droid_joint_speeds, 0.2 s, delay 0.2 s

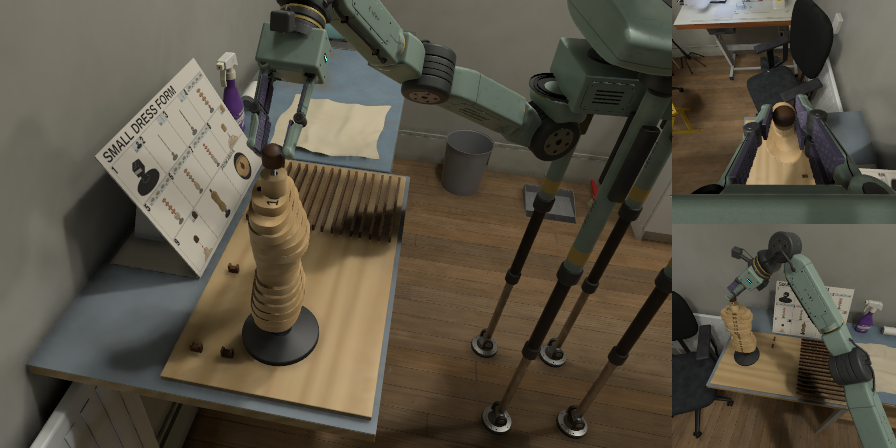R joints -17 113 -50 34 -90 88 -21, 753 500 404, 12 73 -67, 99 -16 -1, 29. Torso joints 602. Base. Camera 643 1059 756, 3 -76 -65, -100 -8 4

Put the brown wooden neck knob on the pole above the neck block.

[0.06, -0.08, 0.00, 0.15, 0.00, -0.03, 0.06, 1.00, 0.000, 0.000, 0.000, 0.00]
